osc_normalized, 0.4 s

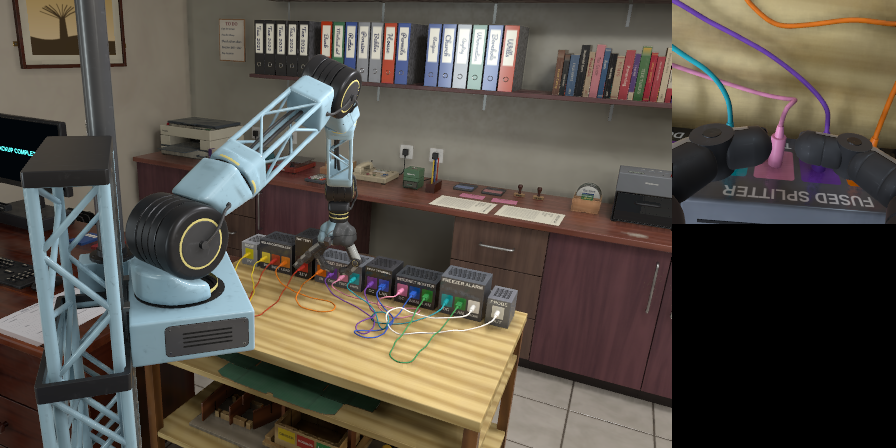R 575 554 873, 1 3 -100, -73 68 1, 15, tips 0 -20 158, 30 124 157, 0 17 160, -30 119 162. Base. Camera -5 -985 1565, 33 89 -31, 94 -34 4

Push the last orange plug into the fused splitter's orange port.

[0.025, 0.018, -0.128, 0.000, 0.000, 0.000, 0.81, 0.000, 0.000, 0.000, 0.000, 0.000, 0.000, 0.000, 0.000, 0.000, 0.000, 0.000, 0.000, 0.000, 0.000, 0.000]
